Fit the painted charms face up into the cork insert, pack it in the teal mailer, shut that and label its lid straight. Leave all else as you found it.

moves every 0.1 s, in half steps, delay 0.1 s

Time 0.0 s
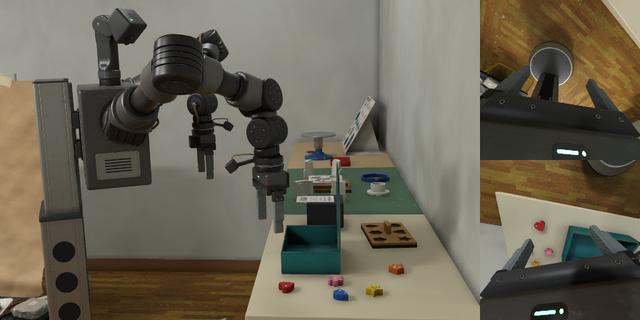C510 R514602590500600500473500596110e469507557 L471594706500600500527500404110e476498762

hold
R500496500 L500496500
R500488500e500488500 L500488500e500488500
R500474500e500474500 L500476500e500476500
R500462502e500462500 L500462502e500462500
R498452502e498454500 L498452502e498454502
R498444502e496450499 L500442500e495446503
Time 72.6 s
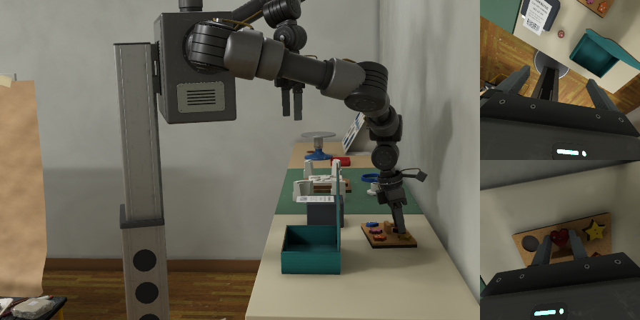C510 R609630662520598499495500400035e576526618 L535549673500600500519500402110e545453728

hold
hold
R500500500500500500514
hold
hold
hold
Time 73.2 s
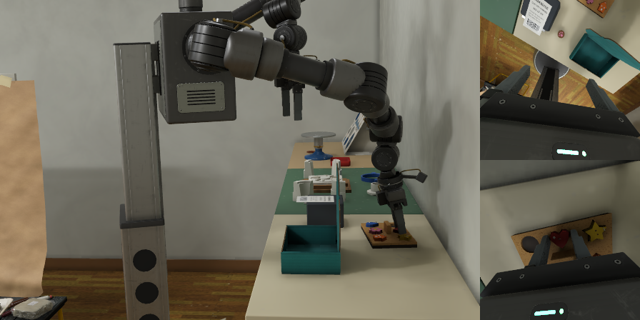C510 R609631662520598499495500400049e575526618 L535549673500600500519500402110e545453728

R498494500
R498468500e509470493
R497436493
R485414469499496504500
R467406442501494508500
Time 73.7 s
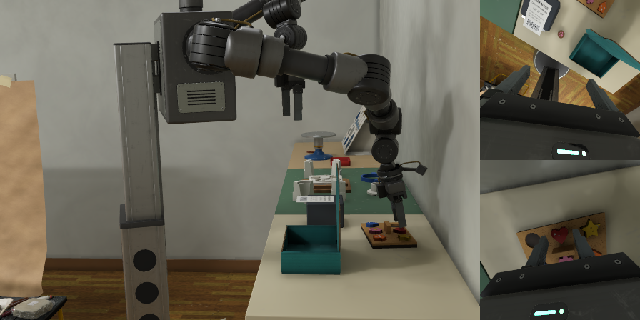C510 R608621661519598499496500400049e578518613 L535549673500600500519500402110e545453728

R454408415500492510500
R446410401500490512500
R443414395500490514500
R441414394499490516500
R441416396499490516500e477432386 Le500500500
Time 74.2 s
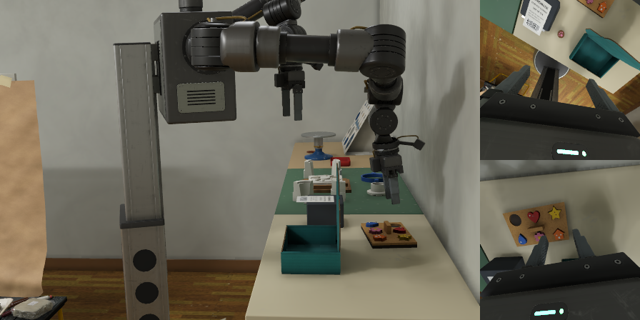C510 R596600639511599501503500400049e579502586 L535549673500600500518500402110e545453728

R445418397500490514500e470430393
R455428407498490512500e467442407
R467442423498492512500
R485460445498494510500
R501474462
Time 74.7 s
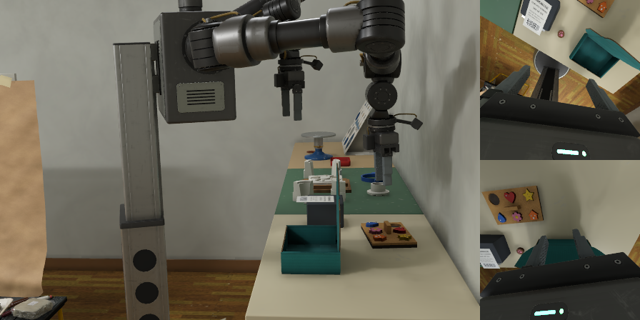C510 R587584619502600501511500401049e571490565 L535549672500600500519500402110e545453728

R505488481499498504500
R503496492
hold
hold
hold
B500500497
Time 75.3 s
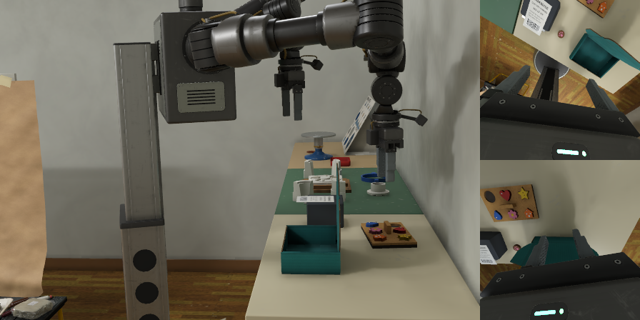C510 R588582616500600500511500401049e570489563 L535549673500600500519500402110e545453728

B500500488
B500500474
R499500496 B500500459
L499500494 B500500447
B500500437
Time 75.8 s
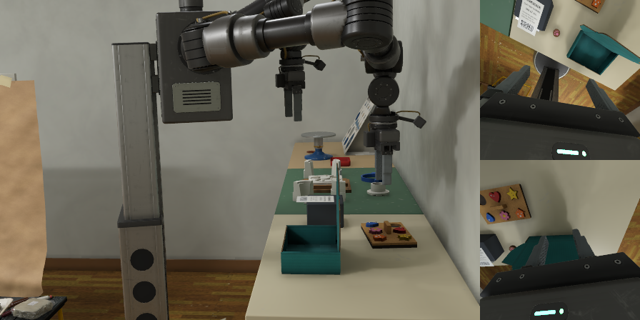C510 R582582602500600500501500400049e559489552 L536549665500600500508500400110e551453718

R498500498 B500500429
R498500500 B500500425
B500500422
R498500500 B500500422
B500500426
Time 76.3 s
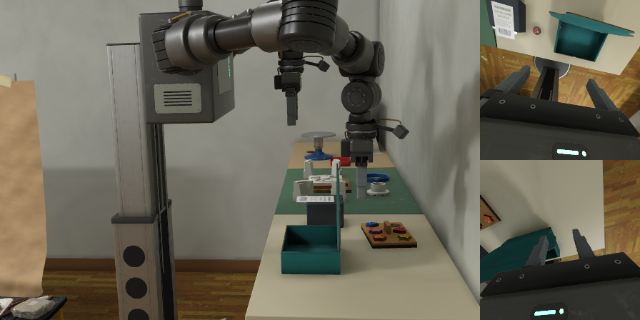C510 R560583571500600500474500403049e524489528 L533549643500600500481500402110e562453691

B500500432
R500498502 B500500441
R501498504 B500500453
B500500465
B500500478
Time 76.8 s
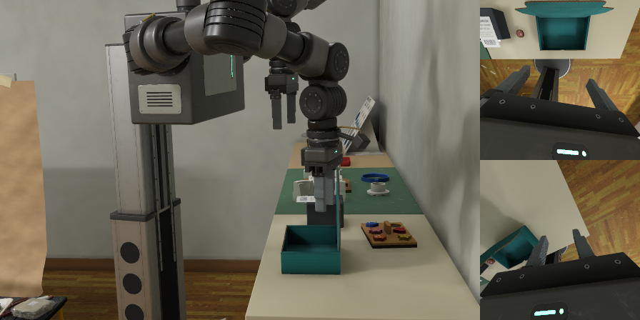C510 R539583552501600500455501411049e496489517 L526549628500600500462500408110e565453669

R504500503
R504500503 L501500504
hold
hold
hold
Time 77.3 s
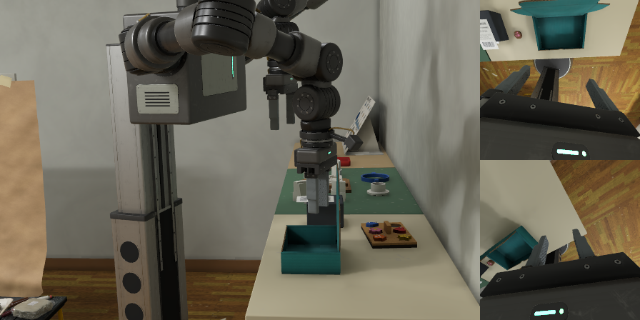C510 R538583551500600500454500411049e494489517 L526549628500600500461500408110e565453668

hold
hold
hold
hold
L527500521500490500460
L552500539500480500460
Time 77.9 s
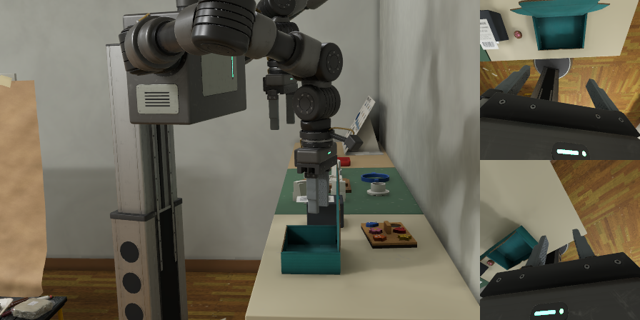C510 R538583551500600500454500411049e494489517 L526549628500600500461500408110e566453669

L577500558500472500460
L586502566500470500460
L592502567500468500463
L590502566500466500500
L579506562500466500500
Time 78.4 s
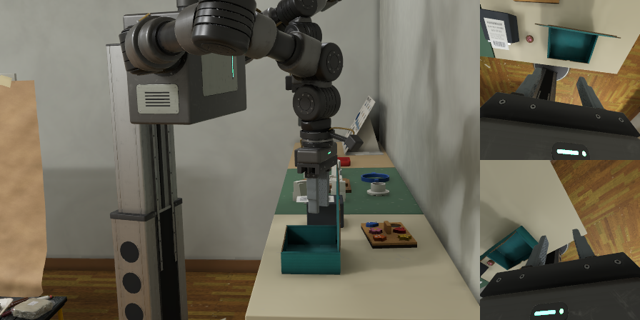C510 R538583552500600500454500411049e494489517 L545549641500600500483500401056e578455690

L565512560500468500500e527510580
L543524554500468500500
L522534547500468498500
L497548540500466500500
L474558532500466500500
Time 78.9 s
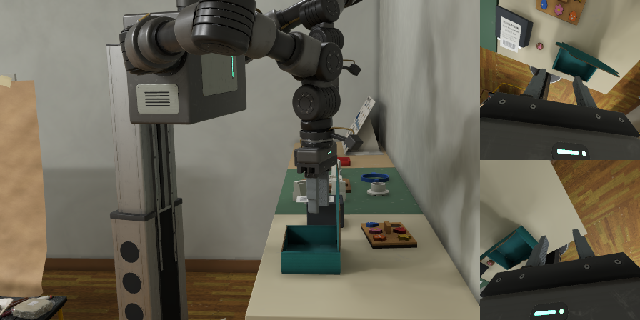C510 R538583552500600500454500411049e494489517 L557554654500600500511500401053e584461703

L453570526500466500500
L437576522502468498500
L430580520502468500500
L426582520500468500500e500568421
L427582522498466500500
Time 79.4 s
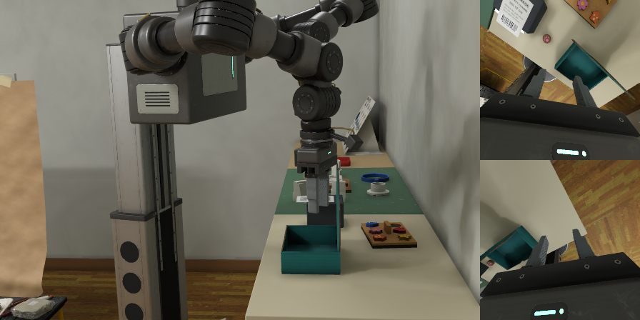C510 R538583551500600500454500411049e494489517 L544572660500600500537500407053e586475691

L431582523500466500500e480560407
L445580523500466500500e478560419
L463580524500468500500e485566445
L485578528500468500500
L507578530500468500500
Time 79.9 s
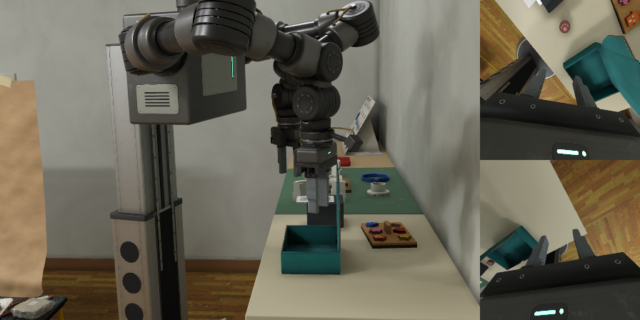C510 R538583551500600500454500411049e494489517 L531591666500600500561500421053e583492675

L531578534500466500500
L549576533498466500500e537588604
L563574535498468500500e537588636
L569576534500468500500e529592651
L567572534500470500500e511576634
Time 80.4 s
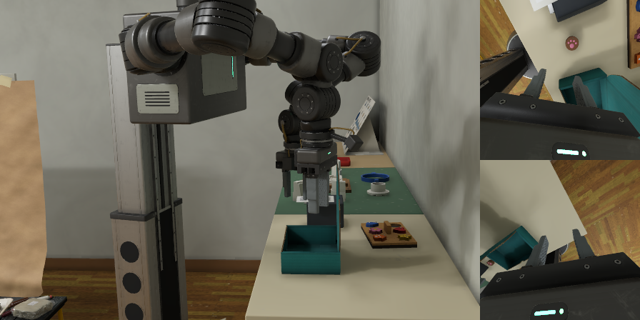C510 R538583551500600500454500411049e494489517 L541610673500600500580500440053e590513700

L558566528500474500500
L535554518
L515542507
L502524500500498500500
hold
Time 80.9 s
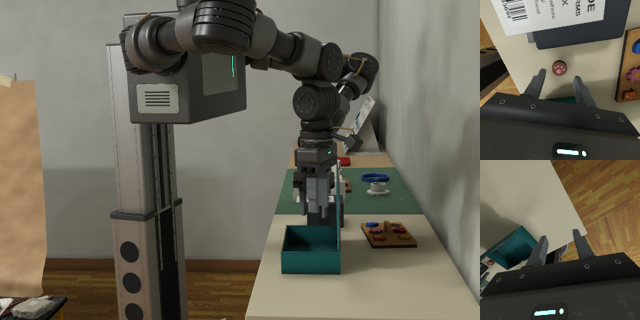C510 R538583551500600500454500411049e494489517 L550623678500600500588500452053e590523714

hold
hold
hold
L498522498498506498500
L496542497498512498500
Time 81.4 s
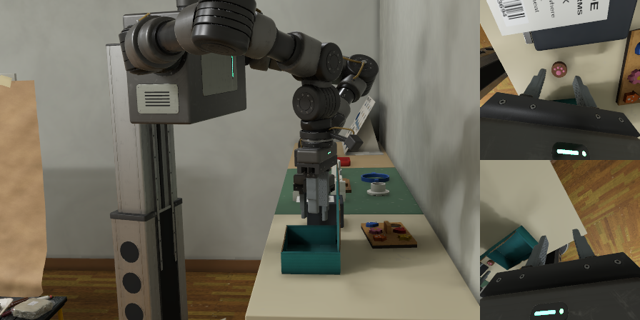C510 R538583551500600500454500411049e494489517 L550624678500600500588500453053e590524714

L494550497
L498540500500506500500
L500524500
hold
L500502500
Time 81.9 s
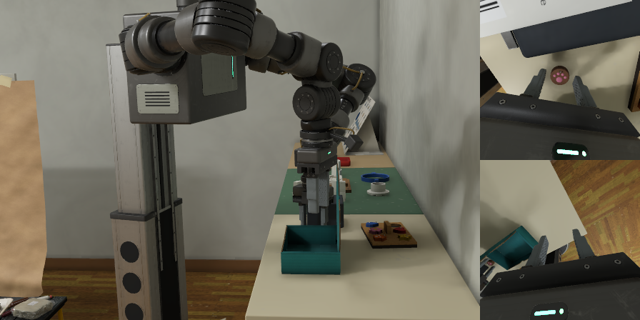C510 R538583551500600500454500411049e494489517 L550633677500600500585500447053e588530714

hold
hold
L500500500500500500460
L500500500500500500460
L500500500500500500460
L500500500500500500460
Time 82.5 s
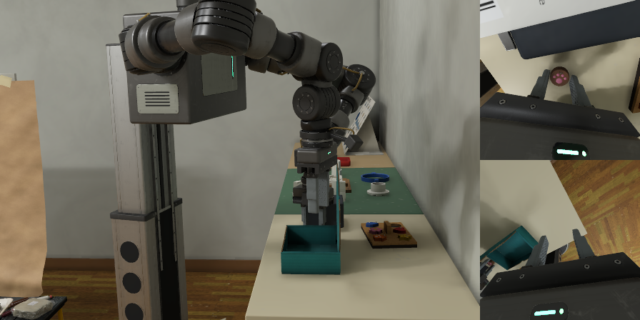C510 R538583551500600500454500411049e494489517 L550633677500600500585500447035e588530714

hold
hold
L500482500
L500450500
L506412503500496500500
L513380506500488500500e527398499
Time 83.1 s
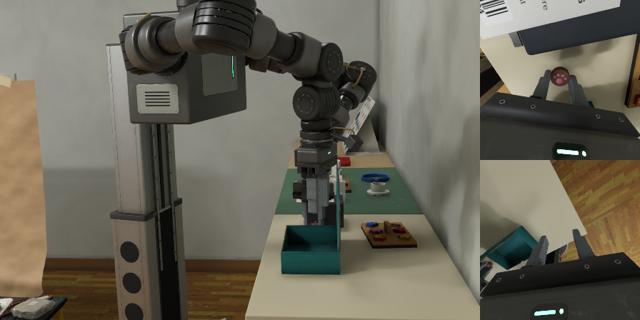C510 R538583551500600500454500411049e494489517 L550625677500600499585499448035e589524714

L525368510500482500500
L535366510500478500500
L553390509502476500500
L579420501502476500500
L607460494502476500500
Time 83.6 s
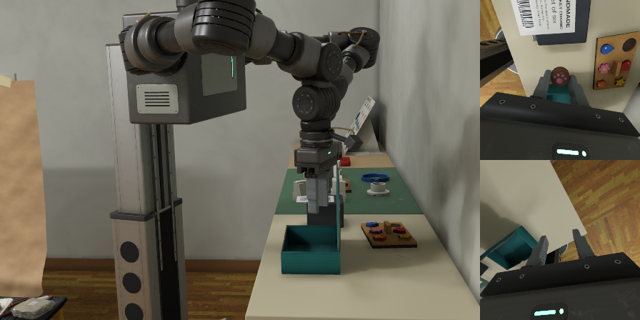C510 R538583551500600500454500411049e494489517 L561597679501600499593499463035e593499721

L626496489500476500500e496478544
L631530492500476500500e498506532
Re500496500 L628556498500476500500e499528518
L619576502500476500500e500550502
L617588506498476498500e500558490
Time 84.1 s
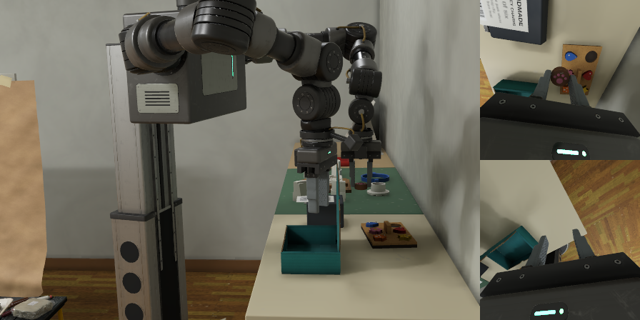C510 R538583551500600500454500411049e494489517 L590605678499600500598501482035e593501728

L607584504498478498500
L590572506498482498500
L562562505500488498500
L532550502500494498500
L513534498
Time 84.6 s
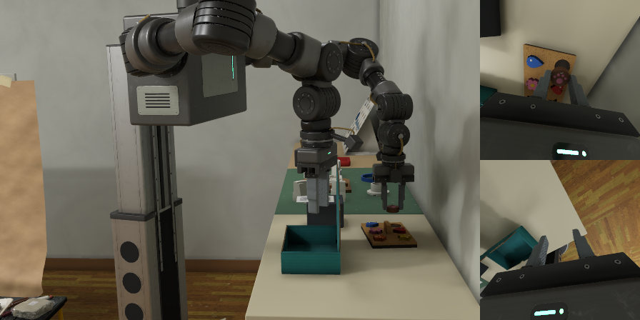C510 R538583551500600500454500411049e494489517 L609621678500600500600500495035e592512723

hold
L500504500
hold
hold
hold
L496512499
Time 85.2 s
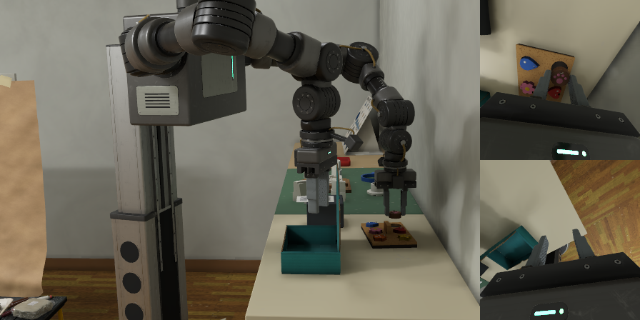C510 R538583551500600500454500411049e494489517 L609623678500600500600500496035e592514722

L496524501500502500500
L496530501
L500524500
L500516500
L500512500
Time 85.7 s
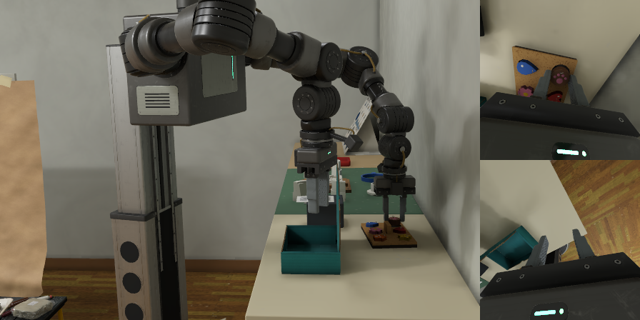C510 R538583551500600500454500411049e494489517 L609629678500600500600500495035e591517721

L500508500
L500508500
L500508500
hold
L498504500
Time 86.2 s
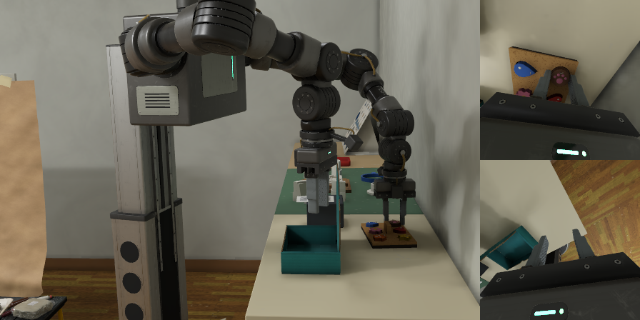C510 R538583551500600500454500411049e494489517 L609631678500600500600500495035e591519720

hold
hold
hold
L500500500500500500513
hold
hold
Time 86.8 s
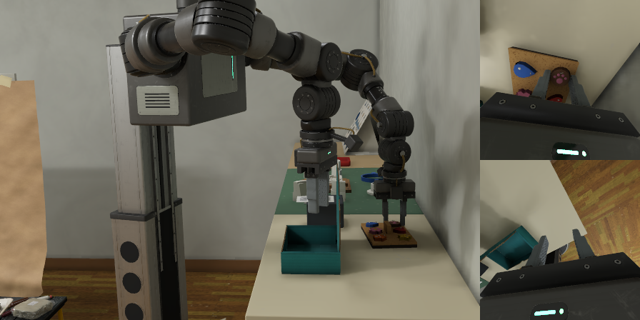C510 R538583551500600500454500411049e494489517 L609631678500600500600499495048e591519720

hold
L500484500
L500454500
L491430482
L474422453500498500500
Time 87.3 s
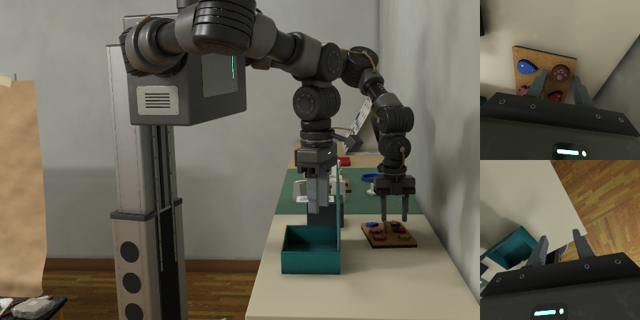C510 R538583551500600500454500411049e494489517 L608624678501600500600499495048e592514722

L458436428500498502500
L456456423
L468482440502498502500
L481508466
L494518489500498500500
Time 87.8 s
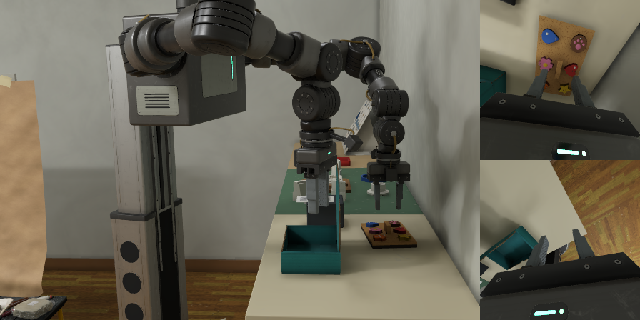C510 R538583551500600500454500411049e494489517 L600615663500600500600500496048e592510712

L498514502
hold
hold
hold
hold
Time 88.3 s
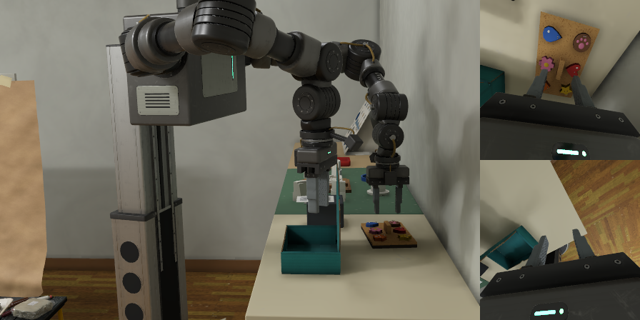C510 R538583551500600500454500411049e494489517 L600617663500600500600500497048e592512712

hold
hold
L500524500500500500483
L500548498500502500500
L498560498
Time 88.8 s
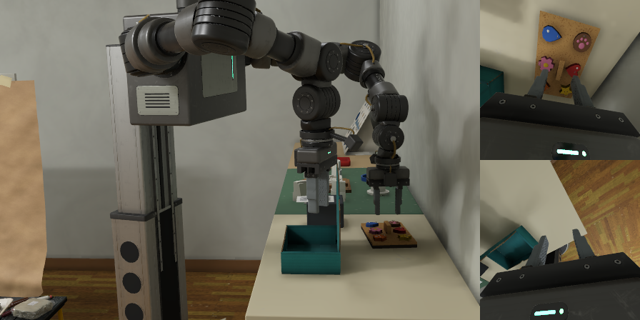C510 R538583551500600500454500411049e494489517 L600621663500600500600500496031e592515711

L500548498
L500528500
L500510500500500500500
hold
hold
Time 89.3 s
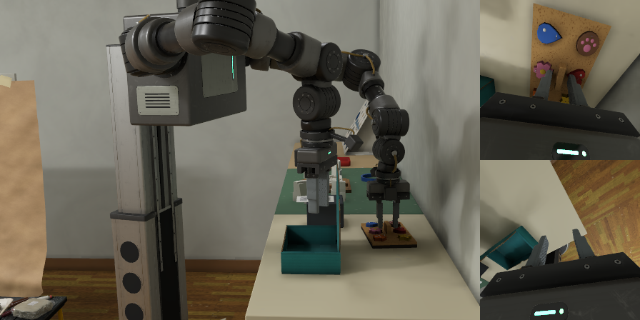C510 R538583551500600500454500411049e494489517 L600628663500600500600500496031e591519709

hold
L500500500500500500469
hold
hold
hold
hold
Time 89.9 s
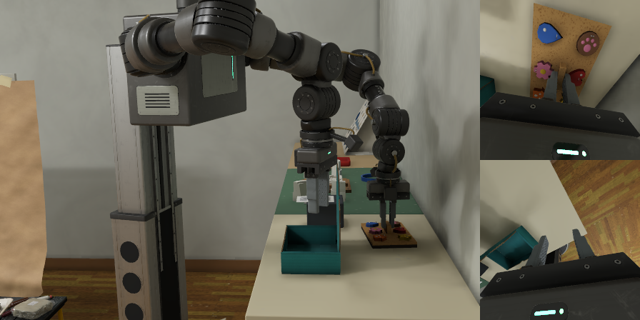C510 R538583551500600500454500411049e494489517 L600628663500600500600500496012e591519709

hold
L500482502
L500452500
L500414500e512434514
L498388498
L500374500500502500500
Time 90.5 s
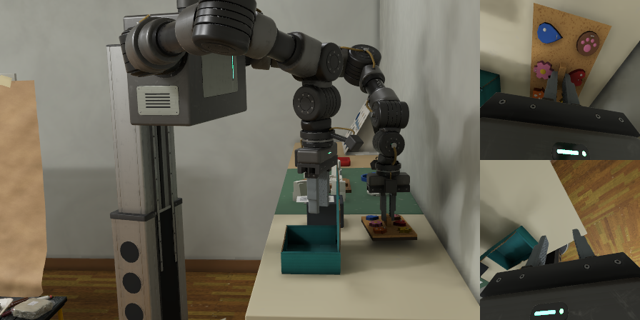C510 R538583551500600500454500411049e494488517 L600617663500600500600500496011e592509712

L500370500
L500372500
L500372500502502500500
L500372500
L500370500
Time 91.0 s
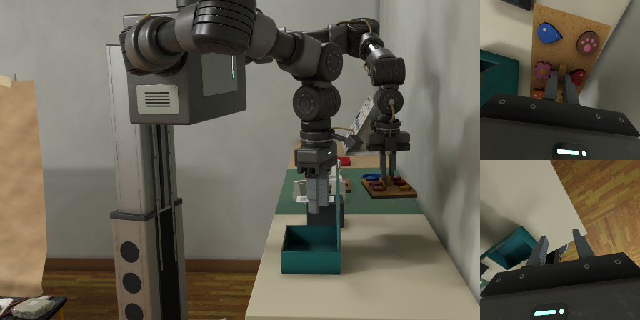C510 R538583551500600500454500411049e494489517 L600587663500600500600500494011e593489717

L496374497500502500500e484402509
L491380494e479400502
L480394488e476408496
L465412480500502502500e476422488
L447434468e476432474
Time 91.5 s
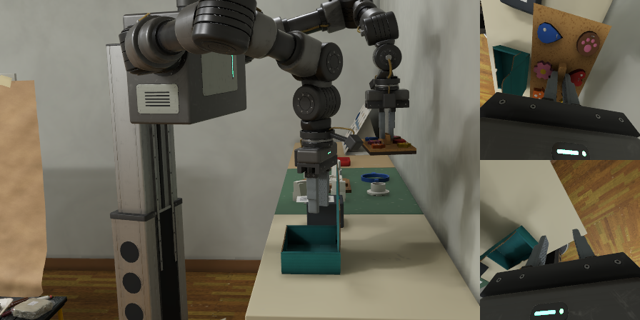C510 R538583551500600500454500411049e494489517 L598560661500600500600500493011e588468718

L430456457e480452462
L414474447500502500500
L401488440
L394494435500502500500
L390498434
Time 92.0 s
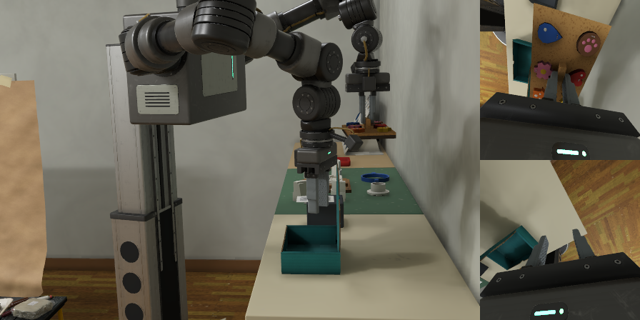C510 R538583551500600500454500411049e494489517 L579552650500600500600500492011e584460706

L392500435500504500500
L392500435
L393502437e468494405
L397506439500502502500e461496406
L406516445
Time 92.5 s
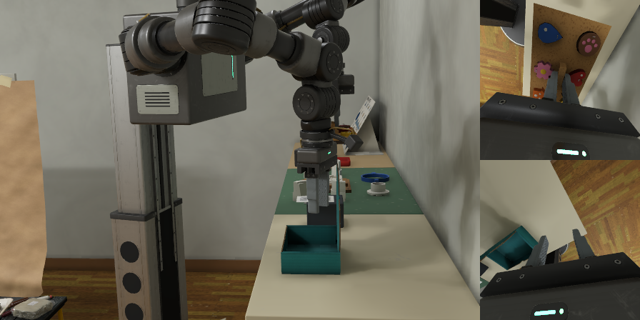C510 R538583551500600500454500411049e494488517 L553552635501600500600499490011e577459683

L421532454
L439554463500502500500
L458576474
L474596485500502500500
L489612494
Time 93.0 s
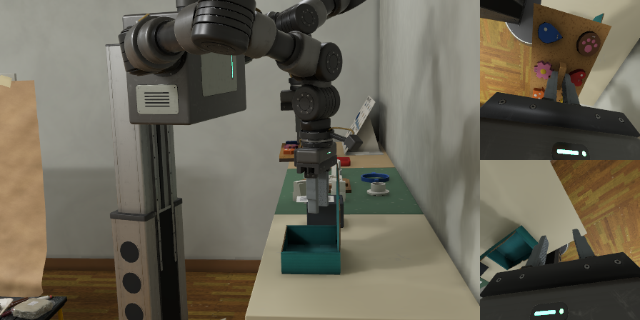C510 R538583551500600500454500411049e494489517 L537564625500600501599500489011e573470667

L498622500498502500500
L500624502
L502622502500502500500
L502618500500502500500
L510606500
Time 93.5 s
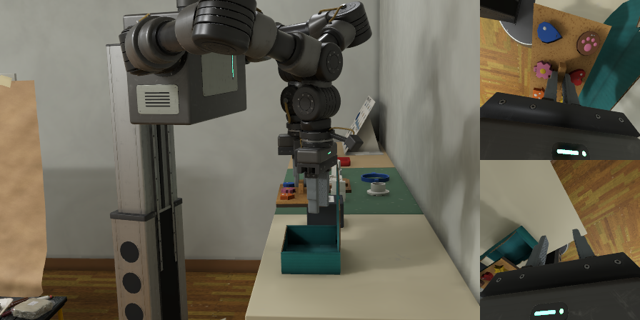C510 R538583551500600500454500411049e494489517 L537593625500600501599500487011e574494661

L520584499
L529562499
L527544499
L518528499
L508512499
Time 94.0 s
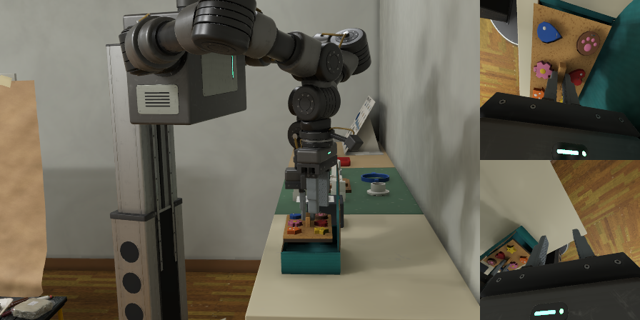C510 R538583551500600500454500411049e494489517 L541610625500600500599500487011e574506662

hold
hold
hold
hold
L504516499500502500500
L507536495e497540504
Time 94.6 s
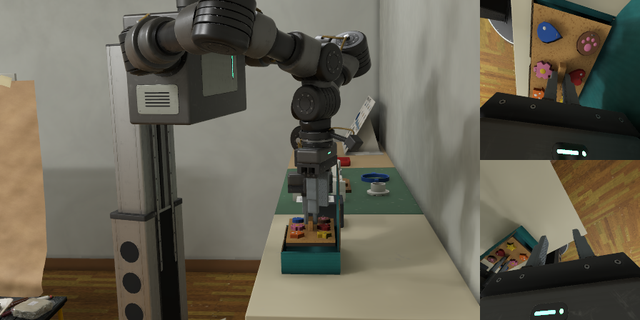C510 R538583551500600500454500411049e494489517 L542612624500600500599500487011e574507662

L505552497e496564510
L502554498
L500548500
L500538500
L498528502
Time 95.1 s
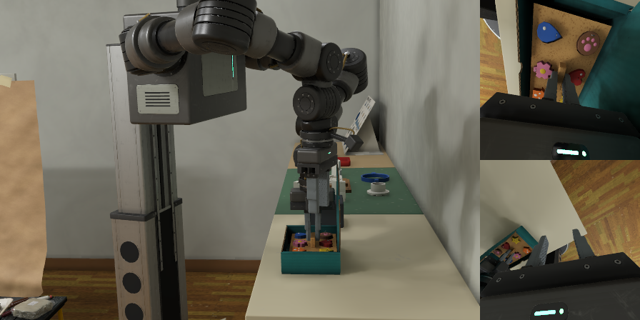C510 R538583551500600500454500411049e494489517 L543624624500600500599500486011e573519663

L498520500
L500512500
hold
hold
L500498502
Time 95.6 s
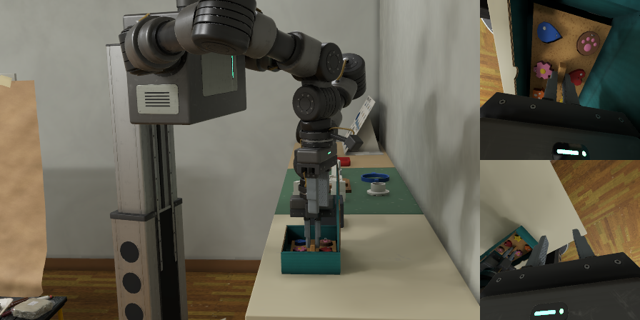C510 R538583551500600500454500411049e494489517 L543627624500600500599500486011e572521663

hold
R500500500500500500480 L500500500500500500517
L500500500
hold
hold
hold
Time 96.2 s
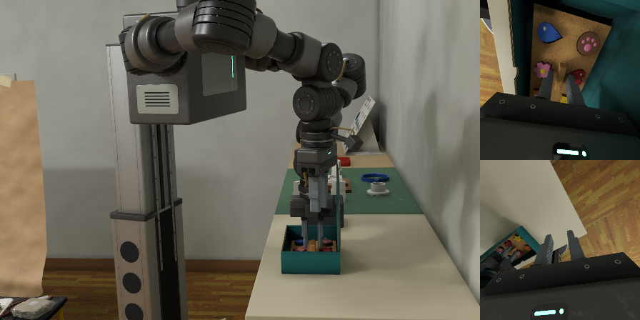C510 R538583551500600500454500411029e494489517 L543627624500600500599500486028e572521663

hold
R503498509500488500500 L494482501
R508498522500470500500 L485450504
R516498539500446500500 L482418519
R523498553500426500500 L486396544
R526498561500412500500 L498390573
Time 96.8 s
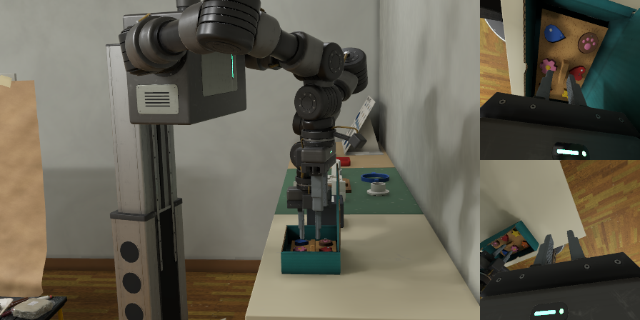C510 R540583556500600501476501403029e499488520 L540616626500600500599500486028e576512665

R530496564500408500500 L508390595
R527496566500406500500 L520394607
R528496564500406500500 L532398607
R528498564500408498500e550484549 L548406598e540406606
R528498562500408498500 L568416585
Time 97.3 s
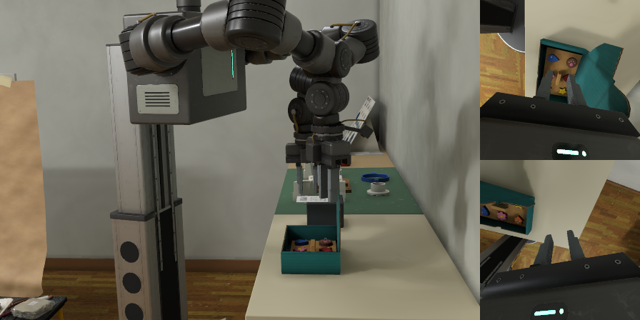C510 R546582571499600500550501413029e512486531 L545591648500600499599500486028e587491685

R528498562500408498500 L584440555
R526498561500408500500 L590470520
R526498559500414500500 L576502495
R522500548500426500500 L546520490
R515508533500450500500 L516524493
